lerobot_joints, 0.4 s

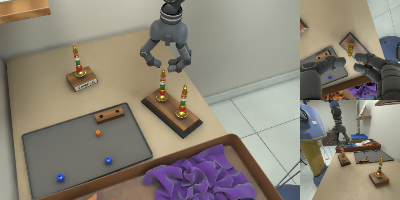R joints 116 56 -119 119 -76 6 -15, 667 -358 198, 5 -1 -100, -97 25 -5, 19, tips 0 -22 159, 15 20 160, -15 20 160. Torso joints 707. Base. Camera 807 324 820, -9 -66 -75, -99 13 1
{"j1.pos": 116.1, "j2.pos": 55.6, "j3.pos": -119.0, "j4.pos": 119.0, "j5.pos": -76.2, "j6.pos": 6.1, "j7.pos": -14.7, "grip.pos": 13, "thumb_x.pos": 0.0, "thumb_y.pos": -21.7, "thumb_z.pos": 158.8, "index_x.pos": 15.2, "index_y.pos": 20.0, "index_z.pos": 160.0, "middle_x.pos": -15.2, "middle_y.pos": 20.0, "middle_z.pos": 160.2, "t1.pos": 706.7, "forward.pos": 0.0, "left.pos": 0.0, "turn_left.pos": 0.0}

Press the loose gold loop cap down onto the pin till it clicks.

{"j1.pos": 120.5, "j2.pos": 54.3, "j3.pos": -123.3, "j4.pos": 121.3, "j5.pos": -74.8, "j6.pos": 3.6, "j7.pos": 3.0, "grip.pos": 12, "thumb_x.pos": 0.0, "thumb_y.pos": -21.6, "thumb_z.pos": 158.8, "index_x.pos": 15.2, "index_y.pos": 20.2, "index_z.pos": 159.9, "middle_x.pos": -15.2, "middle_y.pos": 20.3, "middle_z.pos": 160.3, "t1.pos": 705.4, "forward.pos": 0.0, "left.pos": 0.0, "turn_left.pos": 0.0}
